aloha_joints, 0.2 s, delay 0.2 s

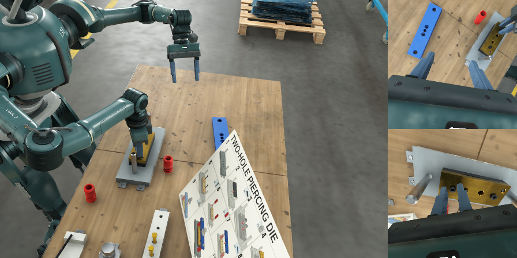R joints 83 21 -91 98 -98 87 -142, 431 -34 70, 1 1 -100, -63 78 0, 21. L joints 71 65 -57 110 -85 76 -12, 482 233 212, 31 -44 -84, -81 -58 0, 72. Torso joints 377. Base. Camera 876 -784 925, -24 71 -66, 93 37 6
[1.243, 1.131, -0.988, 1.916, -1.486, 1.325, -0.208, 0.65, 1.446, 0.372, -1.592, 1.715, -1.704, 1.514, -2.475, 0.19, 0.377, 0.000, 0.000, 0.000]

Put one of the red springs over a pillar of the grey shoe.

[1.243, 1.131, -0.988, 1.915, -1.486, 1.325, -0.208, 0.65, 1.436, 0.368, -1.580, 1.710, -1.710, 1.528, -2.179, 0.00, 0.377, 0.000, 0.000, 0.000]
